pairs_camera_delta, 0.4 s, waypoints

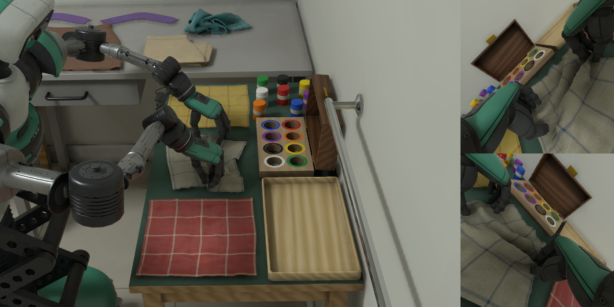R -55 61 1444, 3 82 57, 97 -17 19, 0, tips 15 37 125, 19 52 126, 3 51 127, -13 47 122, -28 49 109. L -54 -40 1585, 9 83 55, -96 -7 27, 41, tips 15 -14 125, 21 -71 125, 4 -71 125, -13 -71 122, -28 -73 109. Base. Camera 898, -2 -82 -58

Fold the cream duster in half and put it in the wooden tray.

R: position x=+1 y=+0 z=+1 rotation rx=+0.2 ry=-0.3 rz=-0.1 thumb thumb_x=+3 thumb_y=+27 thumb_z=-11 index index_x=+0 index_y=-14 index_z=-6 middle middle_x=+2 middle_y=-10 middle_z=-5 ring ring_x=+0 ring_y=+1 ring_z=+0 little little_x=+0 little_y=+0 little_z=+0 | L: position x=+18 y=+4 z=+2 rotation rx=-0.3 ry=+0.2 rz=-0.2 grip=-16 thumb thumb_x=+0 thumb_y=-17 thumb_z=-2 index index_x=+0 index_y=+0 index_z=+0 middle middle_x=+0 middle_y=+1 middle_z=+0 ring ring_x=+0 ring_y=+0 ring_z=+0 little little_x=+0 little_y=+0 little_z=+0 | base forward=+1 left=+1 turn_left=+0.0
